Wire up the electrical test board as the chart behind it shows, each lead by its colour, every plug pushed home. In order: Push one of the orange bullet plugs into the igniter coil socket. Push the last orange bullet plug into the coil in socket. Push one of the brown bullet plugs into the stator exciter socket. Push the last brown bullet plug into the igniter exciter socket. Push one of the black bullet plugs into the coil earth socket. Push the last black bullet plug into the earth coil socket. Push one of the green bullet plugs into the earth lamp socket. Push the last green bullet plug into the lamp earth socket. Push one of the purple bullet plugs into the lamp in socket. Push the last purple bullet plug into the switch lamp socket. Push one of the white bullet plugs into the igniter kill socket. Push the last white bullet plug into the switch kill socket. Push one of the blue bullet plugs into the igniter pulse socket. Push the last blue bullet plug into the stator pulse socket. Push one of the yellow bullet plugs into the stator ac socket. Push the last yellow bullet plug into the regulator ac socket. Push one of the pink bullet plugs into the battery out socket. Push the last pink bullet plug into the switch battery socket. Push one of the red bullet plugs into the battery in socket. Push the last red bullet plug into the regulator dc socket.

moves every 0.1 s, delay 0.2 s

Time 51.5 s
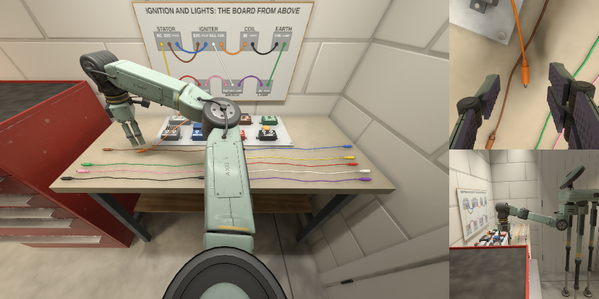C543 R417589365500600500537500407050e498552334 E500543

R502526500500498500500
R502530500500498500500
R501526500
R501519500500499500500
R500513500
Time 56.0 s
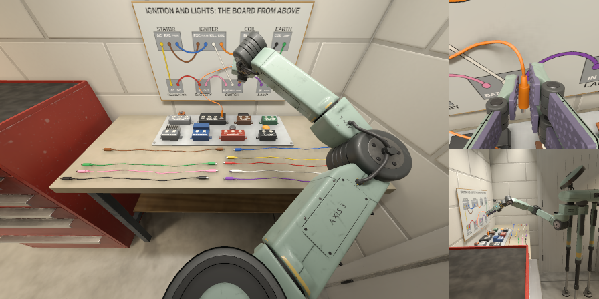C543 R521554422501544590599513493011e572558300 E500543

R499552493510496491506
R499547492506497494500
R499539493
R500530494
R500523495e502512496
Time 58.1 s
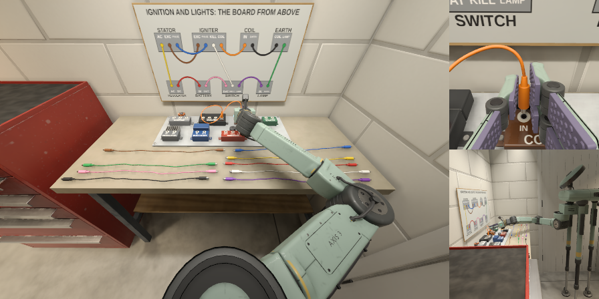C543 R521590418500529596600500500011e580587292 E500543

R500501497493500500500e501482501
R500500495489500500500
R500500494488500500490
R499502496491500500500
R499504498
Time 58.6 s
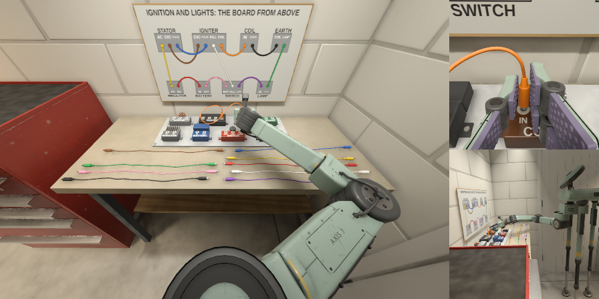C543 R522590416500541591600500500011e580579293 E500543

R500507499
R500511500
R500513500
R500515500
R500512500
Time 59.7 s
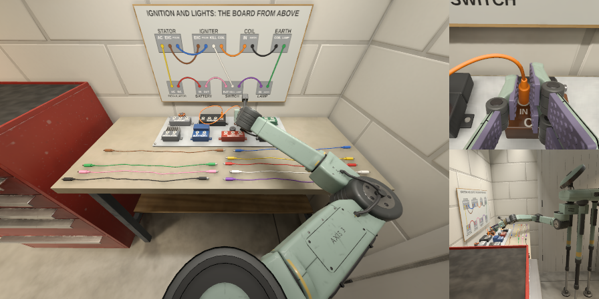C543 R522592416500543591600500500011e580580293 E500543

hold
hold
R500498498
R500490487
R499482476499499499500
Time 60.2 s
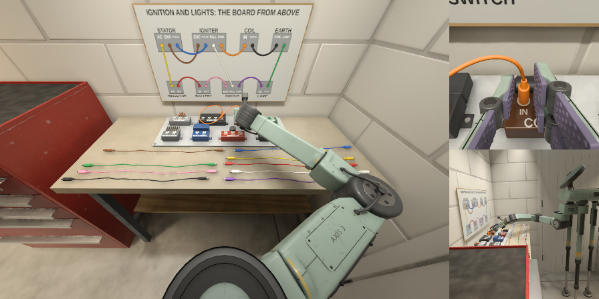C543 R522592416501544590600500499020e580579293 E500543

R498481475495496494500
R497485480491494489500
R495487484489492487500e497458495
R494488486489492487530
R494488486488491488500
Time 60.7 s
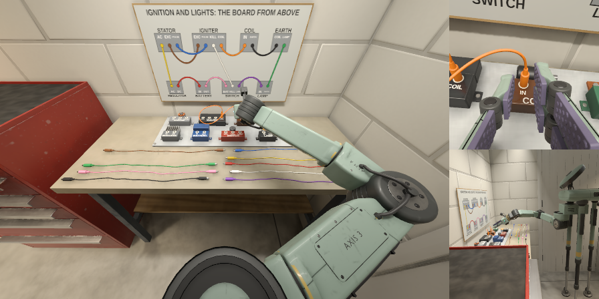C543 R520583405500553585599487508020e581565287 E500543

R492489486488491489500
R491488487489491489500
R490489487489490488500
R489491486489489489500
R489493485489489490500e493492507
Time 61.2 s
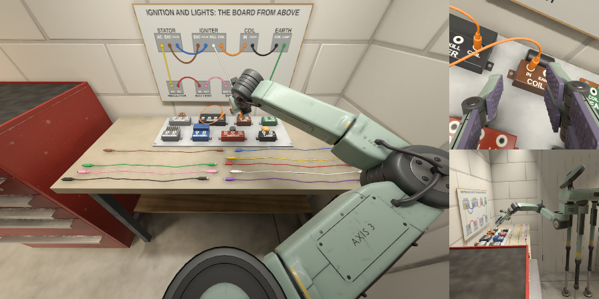C543 R516577397501569572590469529050e577549288 E500543

R489495484489489491500e494501511
R488497484489488491500e493499511
R487498484489487491500
R488498485489488491500
R488500484489488492500e492499512
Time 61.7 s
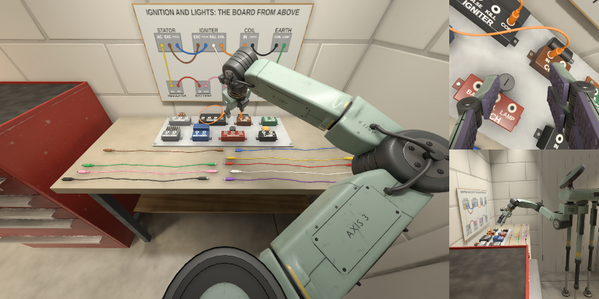C543 R510574388500582557575462555050e573545292 E500543

R488501484489487493500e493508516
R489503485490487494500e493506514
R489505484489486493500e491500511
R488506484489486494500
R488508485489486495500
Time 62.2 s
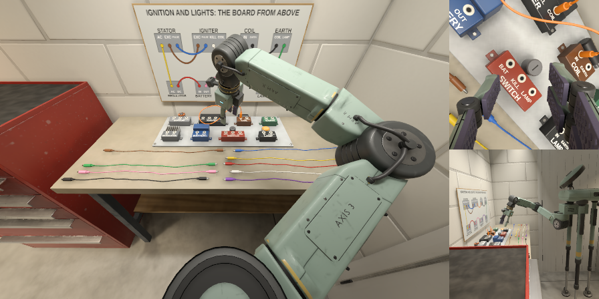C543 R503575380500592539553467578050e568546299 E500543

R489509486489486495500
R490511487489486496500
R491513487489486497500
R491514487489485497500e494500507
R492514489490485498500e493500508
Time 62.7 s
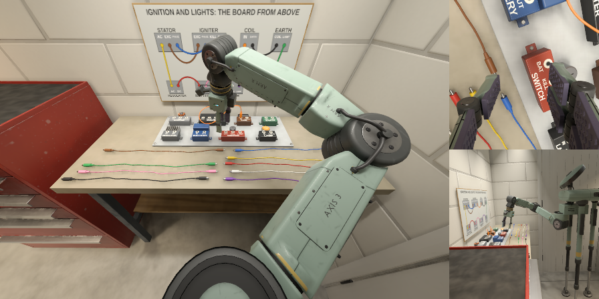C543 R497581371500598518525483595050e564547304 E500543

R492515489490485498500
R492517489490487499500
R492517489491489500500
R495511493495493500500
hold
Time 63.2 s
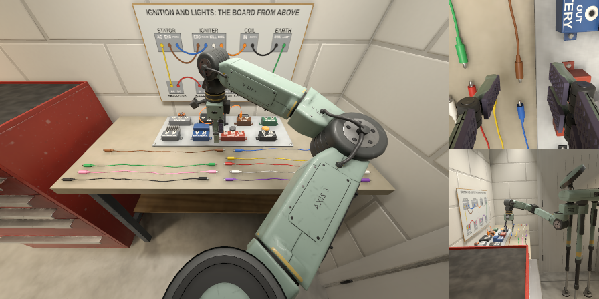C543 R493589366500600502502498600050e561550309 E500543

hold
hold
R500513501499500500469
R500526502
R500530503
R500525502
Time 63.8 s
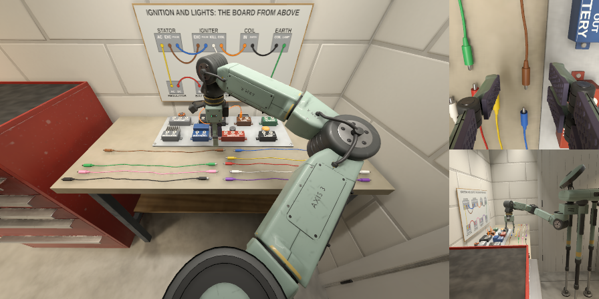C543 R493594365500600500500500600048e561553310 E500543

R500519500
R500514500
R501507500
hold
hold
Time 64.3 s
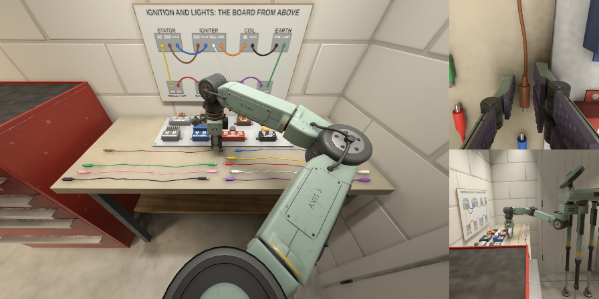C543 R493605366500600500499500600019e563558310 E500543

R499500500500500500481
hold
R500500500
hold
hold
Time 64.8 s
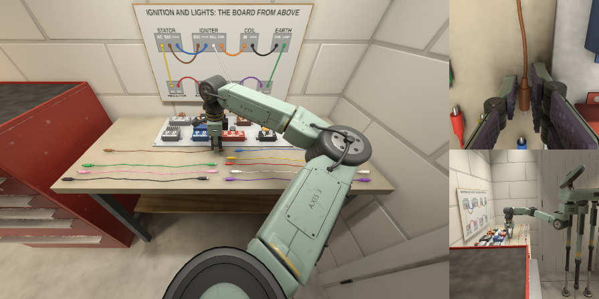C543 R493605366500600500500500600011e563558310 E500543

hold
hold
hold
R500487500501501500500
R500474501503502500500
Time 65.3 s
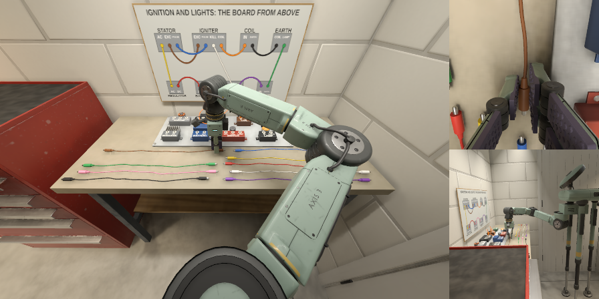C543 R493605366500600500500500600010e563558310 E500543

R499470502506507500500
R498472503509512501500
R496474504512515501500
R494475506512515502500
R491478510512514503500
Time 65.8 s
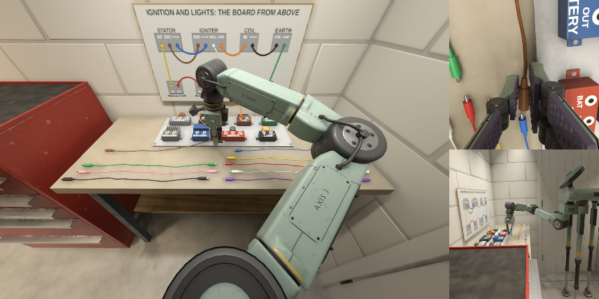C543 R492591367500599513516487598010e563549307 E500543

R489480512512514503500
R486483515512514504500e494494503
R484486517512514505500e493506510
R483491518512513505500e492506511
R482493518512513505500e491499508
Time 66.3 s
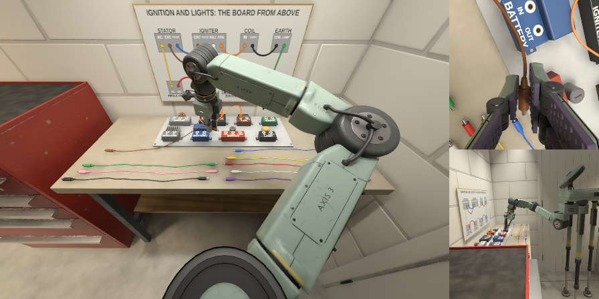C543 R485580374500594534542469585010e560545307 E500543

R482494518512513506500e491497507
R482496519512513507500e491506511
R482497519512512508500e490514515
R481496519513512508500e491512513
R482496518513512508500
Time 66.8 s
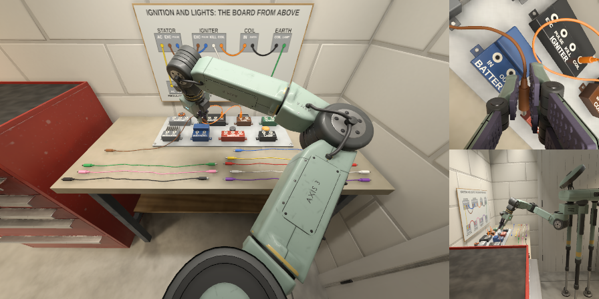C543 R476577384500584554565459564010e555547313 E500543

R481496518512511509500
R482496519512511510500
R482496519512510510500
R482496518512510511500
R481496518512510511500
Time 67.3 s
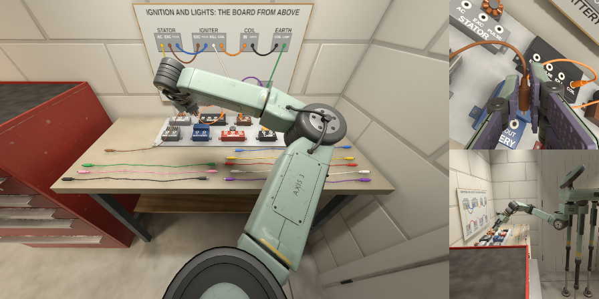C543 R466575394500570571583460539010e548549319 E500543

R481496519513509511500
R482496519513508512500
R482496518512508512500
R482497518512508512500
R482498519512507513500e486507509
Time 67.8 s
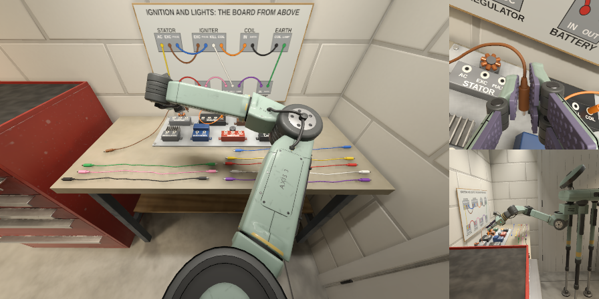C543 R455573405500553585595474516010e540553325 E500543

R483501518512506513500e486509509
R483506518513505514500e487517510
R484513517512505513507
R488521516508503509500
R492527512504501504500
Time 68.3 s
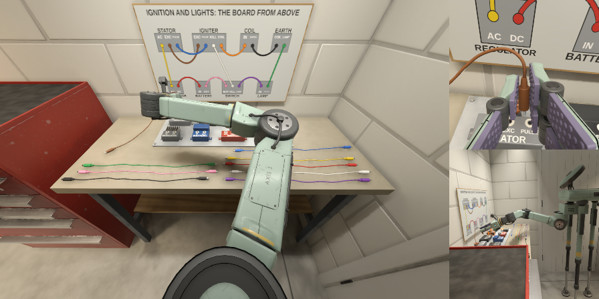C543 R446575415501533595600496501010e532561330 E500543

R496527508
R500521504
R501512502
hold
R500500500
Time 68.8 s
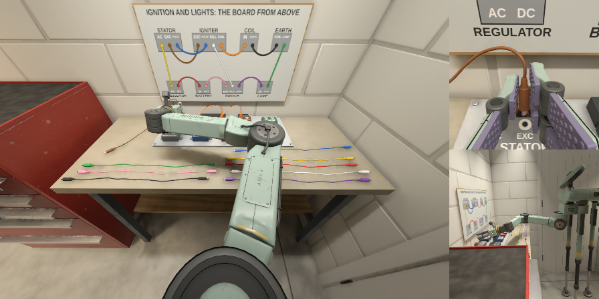C543 R444587419500529596600500500011e530569332 E500543

hold
R500500499
R500505499
R501509499
R501509499
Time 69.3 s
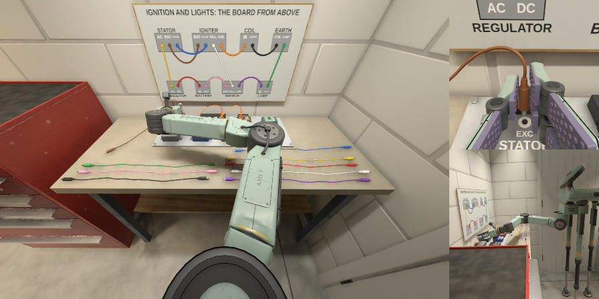C543 R444588418500529596600500500011e530569332 E500543

R500506499
R500503499497500500500
R500502497493500500500
R500501495489500500500
R499501494488500500490
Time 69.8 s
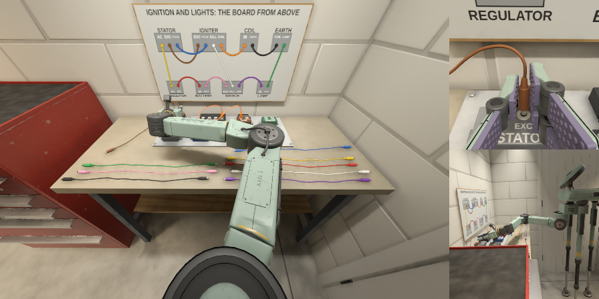C543 R444590418500535594600500500011e530570332 E500543

R499502495492500500500e497492500
R499503497
R499506498
R499510499
R499513499498500500500
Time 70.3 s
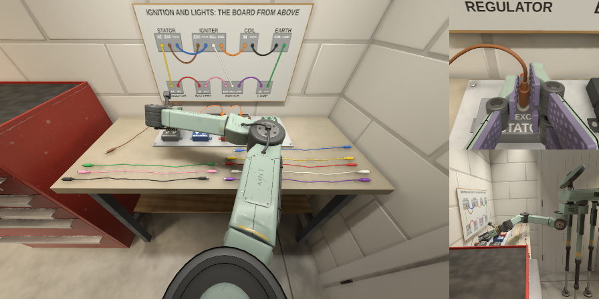C543 R444590417501542591600500499010e530567332 E500543

R499516499
hold
hold
R499511500
hold
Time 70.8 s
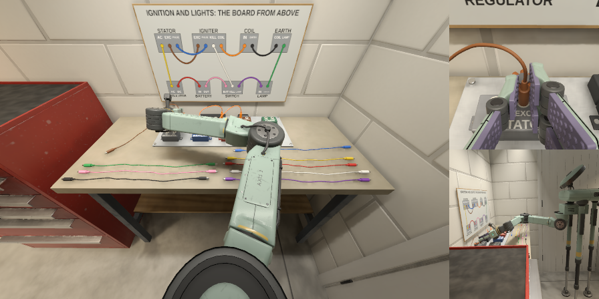C543 R444592417501541591600500499010e530569333 E500543

R499510500
R499505500
R499501500497500500510
R499500499
R500499499
R500498500
R500497498
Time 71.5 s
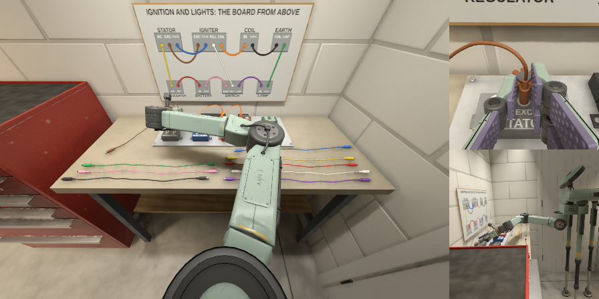C543 R444592416501544590600500499020e530568332 E500543

R499490488
R498481477499500501500
R494476471494502504500
R488475472488504506529
R481475476485505508500
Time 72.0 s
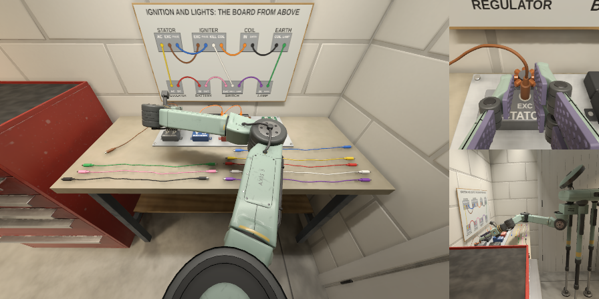C543 R444586410500545589600501499021e530565332 E500543

R475478480484506508500
R471484481484506507500
R467489480484506507500
R466494480484507507500
R466497480484507507500
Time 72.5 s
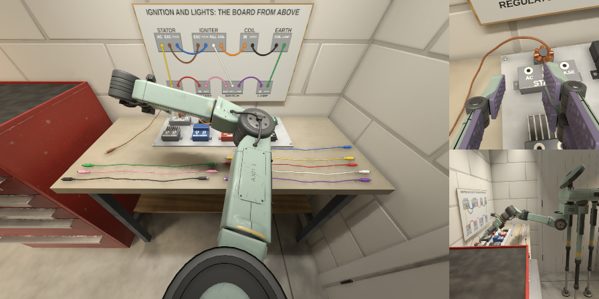C543 R431575397501568573598513487048e514558334 E500543

R466499480484507506500e461491499
R466500480485508505500e462484495
R466502480485508505500e462488494
R466504480485508505500e460495494
R467508481485509504500e461494492
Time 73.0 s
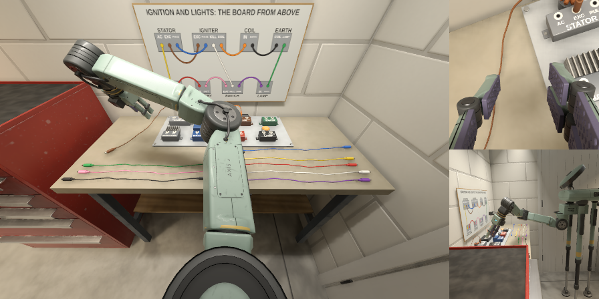C543 R413574386501587550593517469050e492553333 E500543

R468510481485509503500e463495490
R468512481485509504500
R469517481485509503500
R471520483485509502500
R472521483485509502500
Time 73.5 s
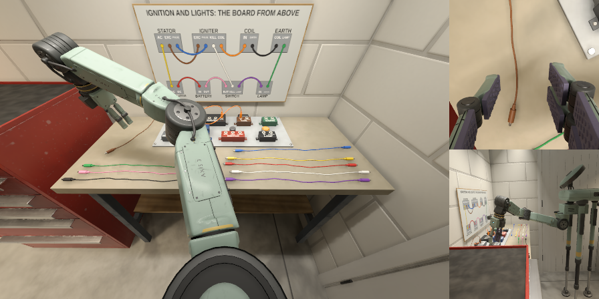C543 R394581375500598520584510447050e471553328 E500543

R475521485488507501500
R480518488492505500500
R488510493496503500500
hold
hold
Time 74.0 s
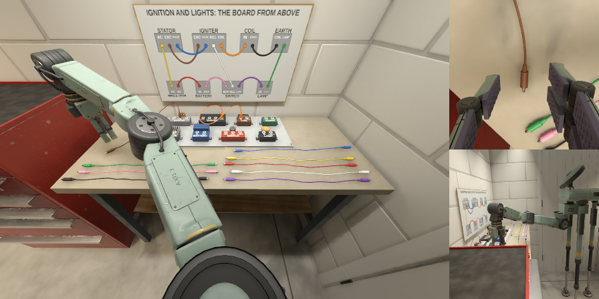C543 R382590367501600500577500437050e454557321 E500543

hold
R501513500500500501476
R502526500500501501500
R502530501
R501525500500501500500
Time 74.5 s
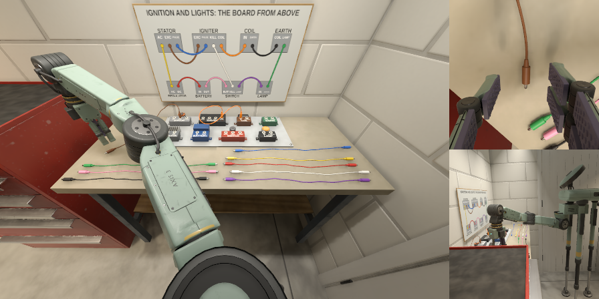C543 R382594367500600500577500436046e457560324 E500543

R501519499
R501513500
R500507500
R500502500
hold
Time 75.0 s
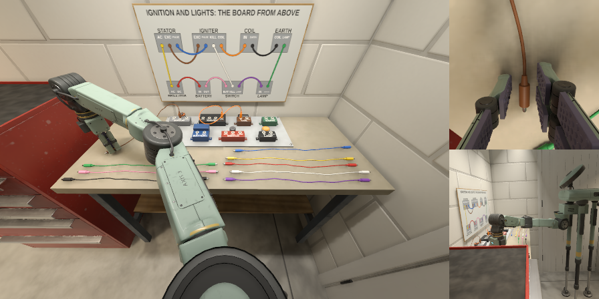C543 R383605367500600500576501435026e461566326 E500543

R500499500500500500474
hold
hold
hold
hold
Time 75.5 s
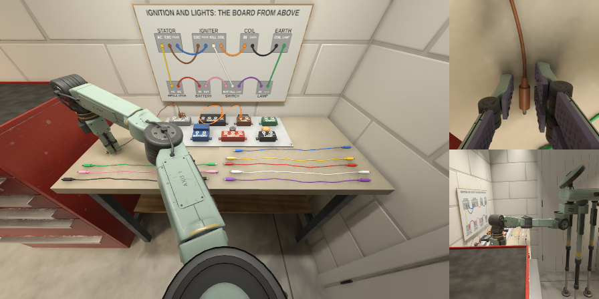C543 R383605367500600500576501435011e461566326 E500543

hold
hold
hold
hold
hold
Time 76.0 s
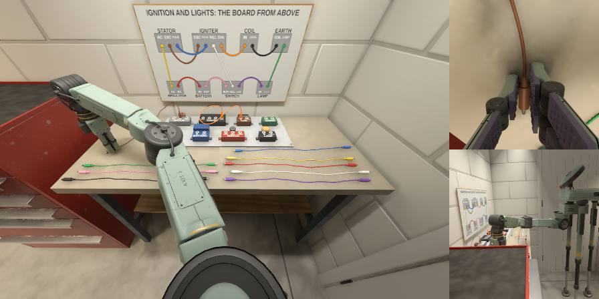C543 R383605367500600500576501435010e461566326 E500543

R501487501
R503472503501499500500
R508458506505497500500
R514453510510495499500
R522453515513493499500
R529459519514492499500
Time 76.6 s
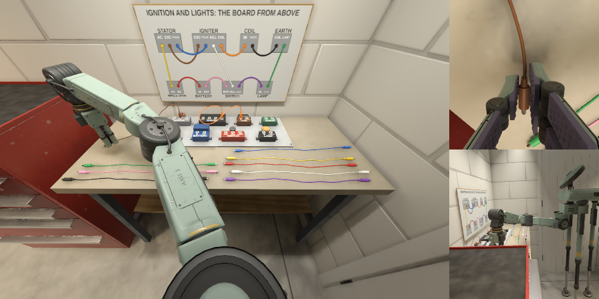C543 R386589370500600508579505439010e462557325 E500543

R538467524514492498500
R543474526514493498500
R545478528514493497500e547493509
R546479528514493497500
R544481527514493496500
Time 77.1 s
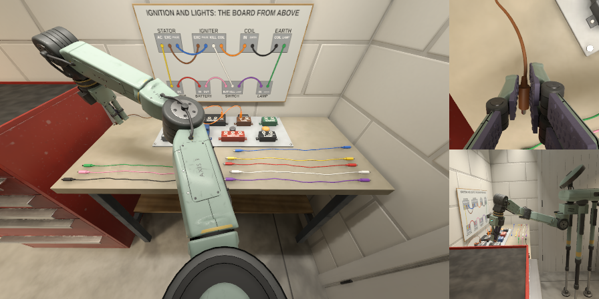C543 R406571383500594534587517454010e484548330 E500543

R545481527514493496500
R546480528514493496500
R545481528514494496500
R545480528514494495500
R546480528514494495500
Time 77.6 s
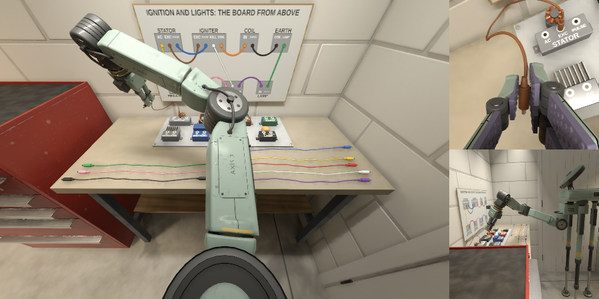C543 R431561398500582558593521471010e508544330 E500543

R545480527514494495500
R545481527514495494500
R545483527514495494500
R546487527515495494500e538509490
R546498526515496494500
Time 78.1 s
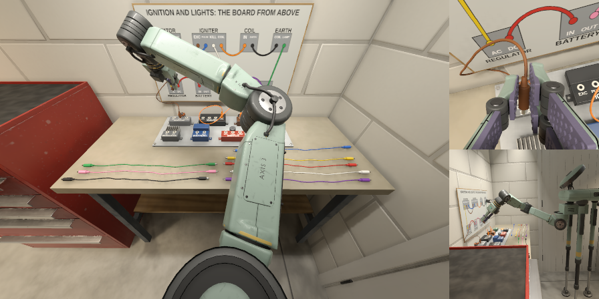C543 R453551412501565576597517485010e530543325 E500543

R543512523515496493500
R529532514514496493500
R512547504514497493500
R503554497514497493500
R500552494512497494506
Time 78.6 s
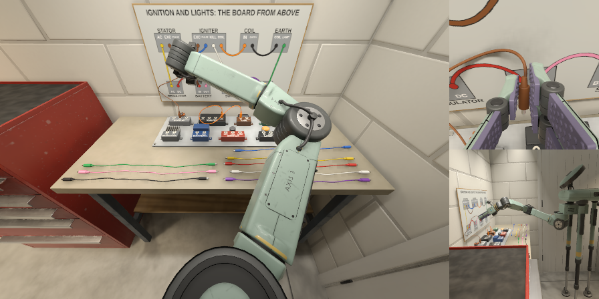C543 R473561422501540592600506497010e549555320 E500543

R499546492507498497500
R499540492
R500530494e503514500
R500522496e501507500
R500512497500500499500
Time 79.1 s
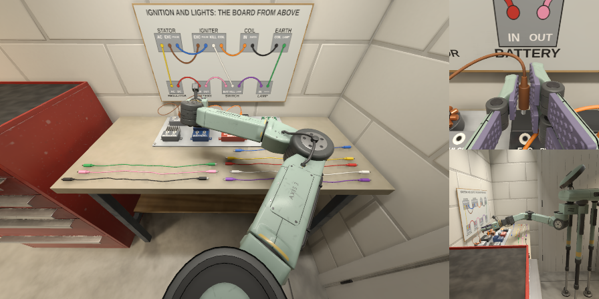C543 R473584419500529596600501500011e554569320 E500543

hold
hold
hold
R500505500
R500510500
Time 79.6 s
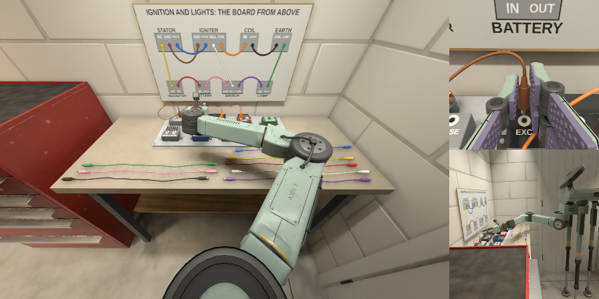C543 R473587418500529596600500500011e555569320 E500543

R500510500
R500507500499500500500
R500503499497500500500
R500502497494500500500
R500501495490500500500
